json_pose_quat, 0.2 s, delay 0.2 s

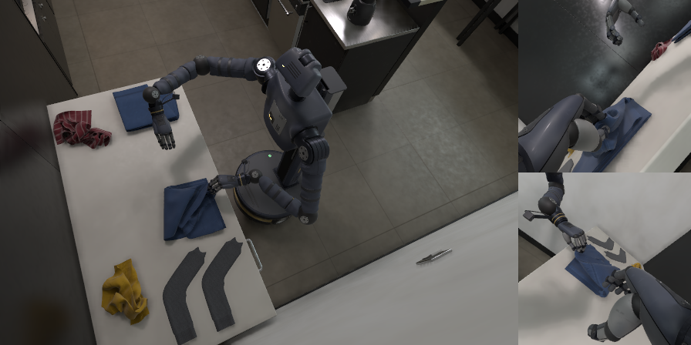R 582 -166 955, 1 21 -98, 3 98 21, 69, tips 15 4 125, 21 89 125, 4 89 126, -13 90 122, -28 92 108. L 474 91 827, 71 -3 -71, -67 29 -68, 0, tips 14 -50 120, 21 -59 126, 4 -58 126, -13 -54 122, -27 -56 109. Base. Camera 650 627 2252, -27 -33 -90, -90 43 11
{"right": {"position": [0.582, -0.166, 0.955], "rotation": [0.004, 0.018, 0.994, 0.105], "gripper": 0.069, "thumb": [0.015, 0.004, 0.125], "index": [0.021, 0.089, 0.125], "middle": [0.004, 0.089, 0.126], "ring": [-0.013, 0.090, 0.122], "little": [-0.028, 0.092, 0.108]}, "left": {"position": [0.474, 0.091, 0.827], "rotation": [0.299, -0.546, 0.746, -0.239], "gripper": 0.000, "thumb": [0.014, -0.050, 0.120], "index": [0.021, -0.059, 0.126], "middle": [0.004, -0.058, 0.126], "ring": [-0.013, -0.054, 0.122], "little": [-0.027, -0.056, 0.109]}, "base": [0.000, 0.000, 0.000]}

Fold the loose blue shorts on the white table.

{"right": {"gripper": 0.070, "thumb": [0.015, 0.005, 0.125], "index": [0.021, 0.088, 0.125], "little": [-0.027, 0.092, 0.109]}, "left": {"gripper": 0.015, "thumb": [0.015, -0.031, 0.124], "index": [0.021, -0.061, 0.125], "middle": [0.004, -0.061, 0.125], "ring": [-0.013, -0.062, 0.122], "little": [-0.027, -0.064, 0.109]}, "base": [0.000, 0.000, 0.001]}
